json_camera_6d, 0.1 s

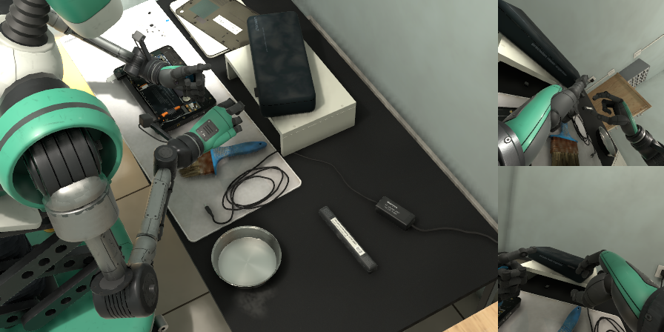R -50 -113 1684, 31 -16 94, 69 -64 -34, 32, tips 15 23 125, 24 70 125, 6 70 125, -10 40 66, -21 39 59. L -124 -158 1744, 30 73 -61, -95 29 -12, 0, tips 67 -94 80, 23 -42 60, 6 -41 60, -12 -35 47, -29 -43 56. Camera 1412, -6 -60 -79
{"right": {"position": [-0.050, -0.113, 1.684], "rotation": [-0.652, -0.752, 0.092, 0.690, -0.640, -0.338], "gripper": 0.032, "thumb": [0.015, 0.023, 0.125], "index": [0.024, 0.070, 0.125], "middle": [0.006, 0.070, 0.125], "ring": [-0.010, 0.040, 0.066], "little": [-0.021, 0.039, 0.059]}, "left": {"position": [-0.124, -0.158, 1.744], "rotation": [-0.089, -0.619, -0.780, -0.949, 0.290, -0.121], "gripper": 0.000, "thumb": [0.067, -0.094, 0.080], "index": [0.023, -0.042, 0.060], "middle": [0.006, -0.041, 0.060], "ring": [-0.012, -0.035, 0.047], "little": [-0.029, -0.043, 0.056]}}

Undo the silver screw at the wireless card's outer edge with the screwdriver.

{"right": {"position": [-0.050, -0.113, 1.685], "rotation": [-0.652, -0.753, 0.093, 0.691, -0.640, -0.337], "gripper": 0.032, "thumb": [0.015, 0.023, 0.124], "index": [0.024, 0.069, 0.125], "middle": [0.006, 0.070, 0.125], "ring": [-0.010, 0.041, 0.066], "little": [-0.021, 0.039, 0.059]}, "left": {"position": [-0.112, -0.157, 1.752], "rotation": [-0.093, -0.633, -0.769, -0.875, 0.420, -0.240], "gripper": 0.000, "thumb": [0.065, -0.096, 0.079], "index": [0.023, -0.045, 0.056], "middle": [0.005, -0.044, 0.056], "ring": [-0.012, -0.037, 0.046], "little": [-0.029, -0.044, 0.055]}}
